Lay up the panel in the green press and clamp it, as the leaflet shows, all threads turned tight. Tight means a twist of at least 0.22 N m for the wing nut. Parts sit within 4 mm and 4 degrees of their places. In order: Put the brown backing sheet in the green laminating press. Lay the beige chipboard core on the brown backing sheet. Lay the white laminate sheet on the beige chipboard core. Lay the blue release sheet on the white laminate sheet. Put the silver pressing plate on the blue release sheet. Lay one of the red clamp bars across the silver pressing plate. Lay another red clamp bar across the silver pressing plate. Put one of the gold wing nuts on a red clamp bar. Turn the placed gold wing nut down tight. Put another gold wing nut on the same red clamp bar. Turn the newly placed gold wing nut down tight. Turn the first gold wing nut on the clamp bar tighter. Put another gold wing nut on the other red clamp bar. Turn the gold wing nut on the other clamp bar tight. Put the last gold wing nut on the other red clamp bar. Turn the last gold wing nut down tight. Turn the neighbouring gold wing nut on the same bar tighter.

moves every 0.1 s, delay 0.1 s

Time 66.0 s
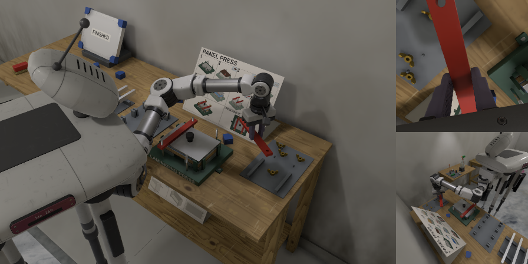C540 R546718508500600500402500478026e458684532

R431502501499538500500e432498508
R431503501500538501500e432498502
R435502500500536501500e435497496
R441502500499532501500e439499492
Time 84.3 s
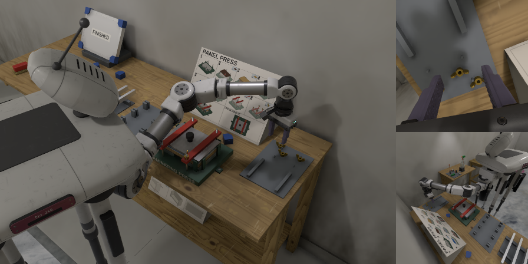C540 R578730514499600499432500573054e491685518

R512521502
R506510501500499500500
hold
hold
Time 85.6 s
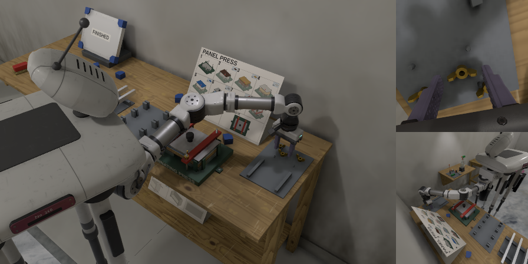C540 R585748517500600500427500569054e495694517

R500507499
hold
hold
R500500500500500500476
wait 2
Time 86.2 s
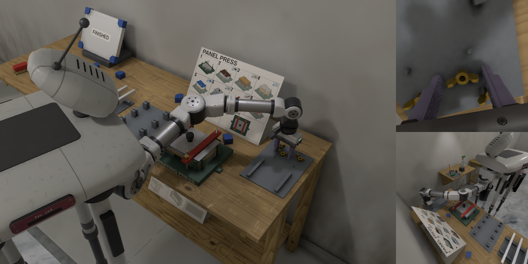C540 R585750517500600500427500569054e495695518

hold
hold
hold
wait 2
R500488501
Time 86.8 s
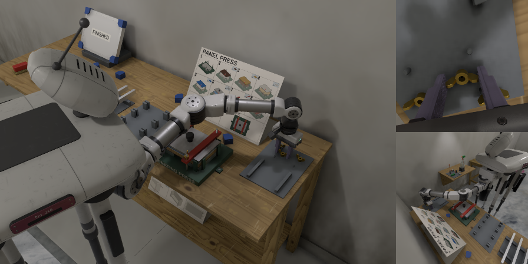C540 R585750517500600500427500569042e495695518

R498475501500497500500
R488460502500487500500e488475501
R476451504500475500500
R467448507500465500500
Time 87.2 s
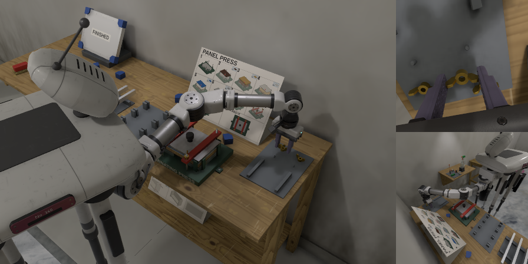C540 R580734518500600501415500553042e490685518

R460452507500459500500
R452465508500454500500e455476514
R445479510499450500500e448488519
R441491511499447500500e444498521
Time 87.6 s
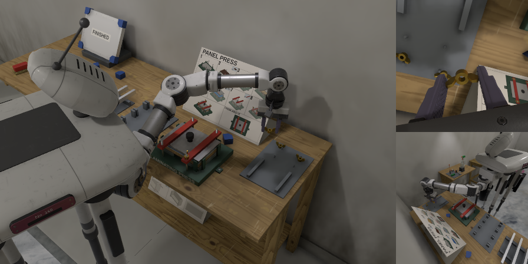C540 R562719521500600501400500498042e470674524

R439497511499447501500e442500518
R438500511500447501500e441503514
R439500511500448501500e440499507
R446500509499453500500e447504505
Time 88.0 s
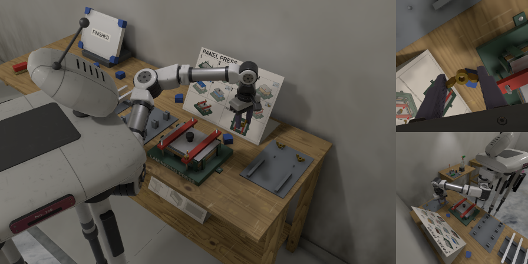C540 R533718526500600501439501421042e444674530

R455500507499461500500e456505502
R468501506500472501500e469502499
R481501504500483501500e481498497
R491500502500492500500e491498498
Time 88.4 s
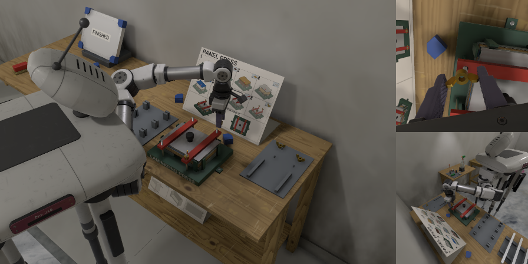C540 R519718528499600500477500403042e430675530

hold
hold
hold
R501507499
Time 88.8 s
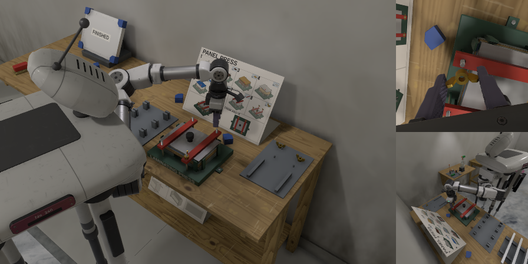C540 R517718528500600500481500402042e429675529

R502514498
R501515498
R500511499
R500509500
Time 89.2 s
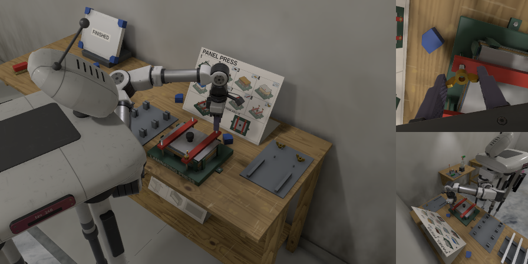C540 R518723528500600500481500402042e429677530

R500509500
R500509500
R500509500
R500507500
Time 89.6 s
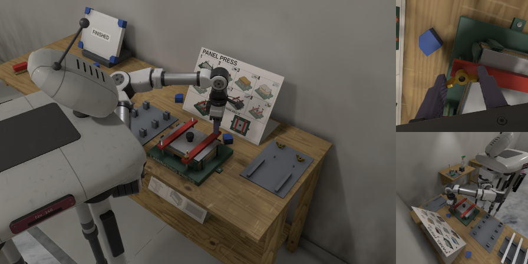C540 R518727528500600500481500402042e429679531

R500505500500504500500
R500503499500523500500
R500503499499544500500
R500503498499554500500
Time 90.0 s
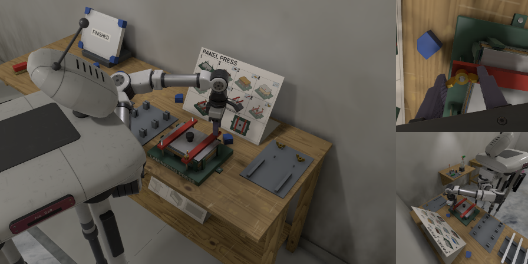C540 R518728528500600500450500413042e429682532

R500503498499556500500
R500503498499556501500
R499503498499552501512e500503501
R499503498499533500500e497493498
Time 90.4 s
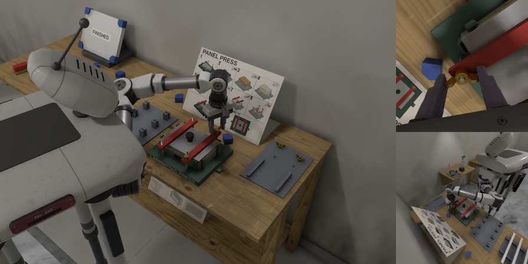C540 R518728528500600501403500476042e430687534

R499503498499513500500
hold
hold
hold
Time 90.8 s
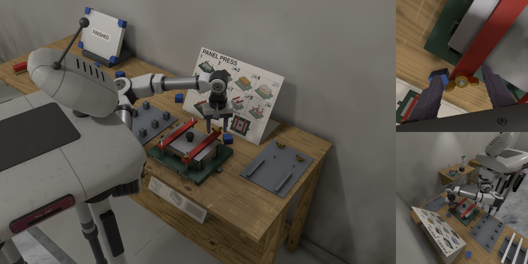C540 R518729527500600500401500487054e429687534

hold
hold
R501495515500498501500
R504492528500496501500
R514494523
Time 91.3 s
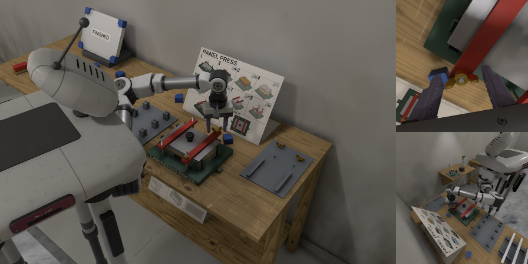C540 R518727534499600500401499484054e430686534

R525498511501499500500
R528500500501499500500
R525501491501498500500
R516501481500497499500
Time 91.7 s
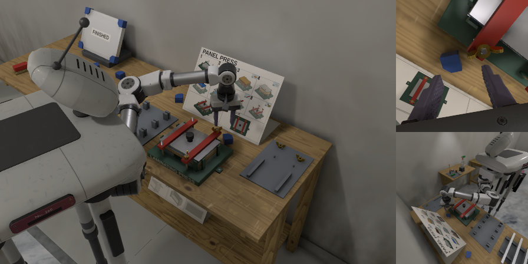C540 R528726535499600500402499483054e441685534

R507500473500498499500
R496500473500498500500
R486500479500497500500
R478500493
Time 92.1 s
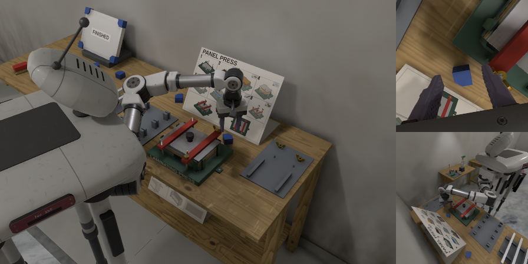C540 R528727524499600501402500478053e440684534

R476500506499498500500
R481500519499497500500
R489500528500497501500
R501501530500498501500
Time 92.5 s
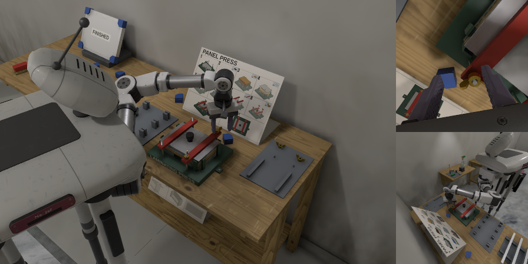C540 R521726529500600500403500475054e432685534

R513501524500498500500
R522500510501498500500
R524500496501498500500
R519500482501498500500
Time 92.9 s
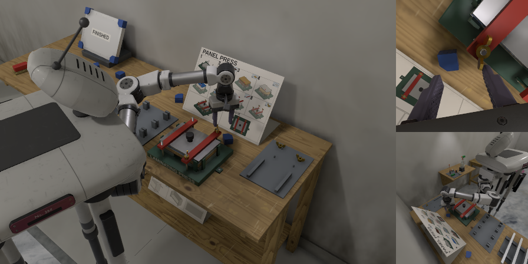C540 R527727537499600500404499472054e440685534

R511500474500497500500
R499500473
R488500478500498499500
R479500490500497500500
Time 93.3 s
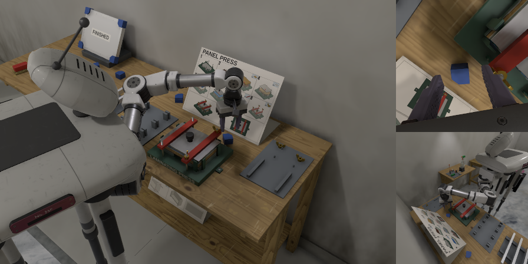C540 R528727526500600501405500469053e440684534

R476500503499497500500
R479500517499497500500
R486500527
R498501529500498501500
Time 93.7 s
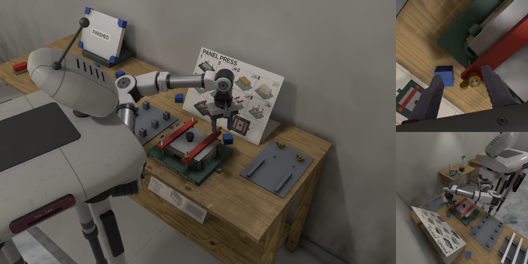C540 R521727529500600500406500465054e432685534

R510501525500497501500
R520500512
R524500499501498500500
R522500486501497499500
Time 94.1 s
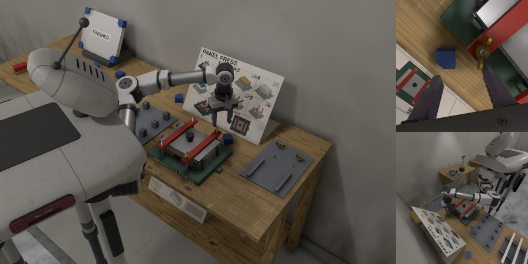C540 R526727537499600499407499462054e439685534

R515500476
R502500473500498500500
R490500475500497500500
R480500487500497500500
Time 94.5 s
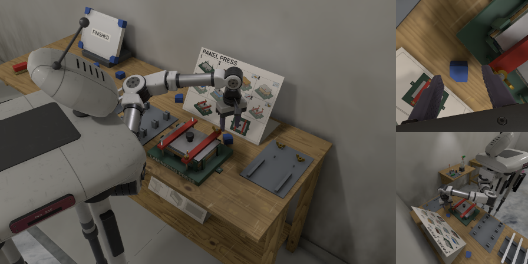C540 R530727528499600500409499459054e440683534

R476500500499498500500
R477500515499498500500
R483500525500497500500
R495500529500497501500
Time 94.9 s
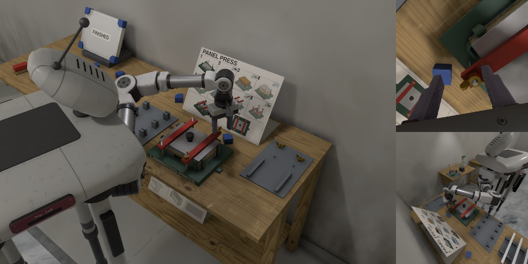C540 R520727531500600500411500455054e431684533

R507501526500498501500
R518501515500498500500
R524501503500498500500
R523500488501498500500
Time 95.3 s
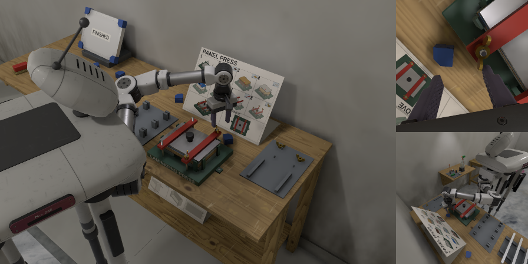C540 R524727538499600499412499452054e438685534

R517500477501497500500
R505500473
R494500475500498499500
R483500487
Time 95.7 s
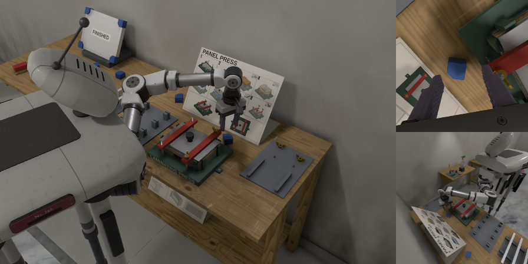C540 R530727529499600501414500450054e440683534

R476500498499496500500
R477501503499482501500
R482501503500467501494
R487502502500458500500
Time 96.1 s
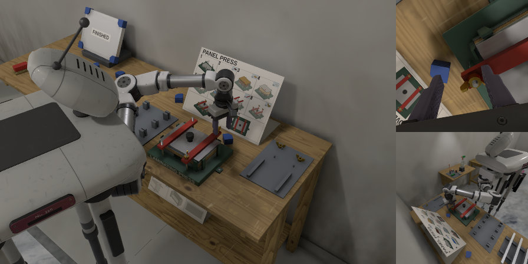C540 R521728528499600500425500434054e431681532

R492502502500455500500
R496502502500456500494e496498498
R499502501500461500500e499502500
R500501500500476500494
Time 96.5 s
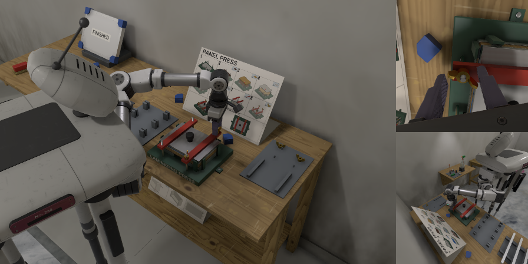C540 R518729528500600500481500402041e428679531

hold
R500500500500499500494
hold
R500500500500500500495
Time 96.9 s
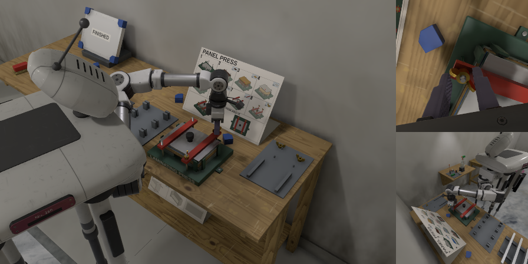C540 R518729528500600499495499400029e428678531

R500500500
hold
R500500500500504500500
R500500500500522500500
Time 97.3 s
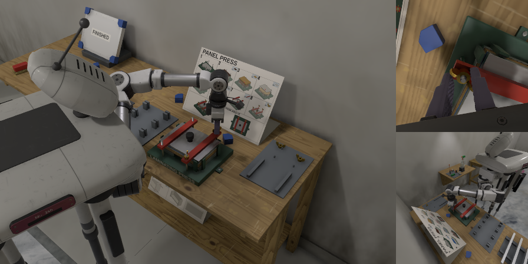C540 R518729528500600499493499400024e428679531

R500500500500541500500
R500500500500550500500
R499500501500552500497
R499500501500553500508
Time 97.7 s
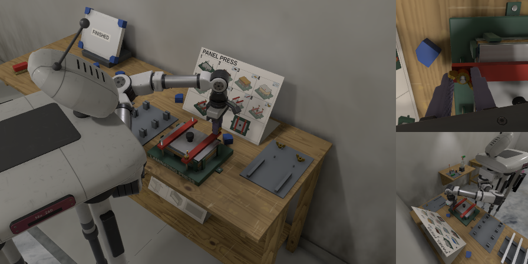C540 R518728528500600500431500427026e429685533

R499500501500553500500e503512504
R499500502500553500500e500500500
R500500502500552500500
R500500502500544500500
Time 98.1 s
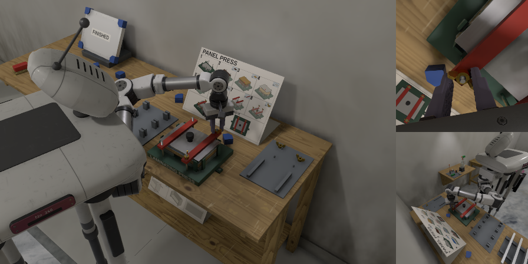C540 R518728528500600500401500487027e430688534

R500500502500535500500e500500500
R500500502501521500505
R500500502501509500500
hold
